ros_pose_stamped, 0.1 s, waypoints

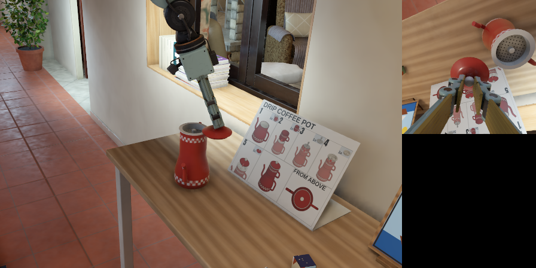R 787 -377 286, 32 -17 -93, 45 89 -1, 20. Camera 105 -1300 774, 51 75 -43, 84 -54 4
pose: {position: {x: 0.7867, y: -0.3770, z: 0.2857}, orientation: {x: 0.227, y: 0.956, z: -0.047, w: 0.179}}
gripper: {position: 0.0201}

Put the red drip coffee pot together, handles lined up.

pose: {position: {x: 0.7771, y: -0.3020, z: 0.2905}, orientation: {x: 0.209, y: 0.962, z: -0.039, w: 0.173}}
gripper: {position: 0.0000}
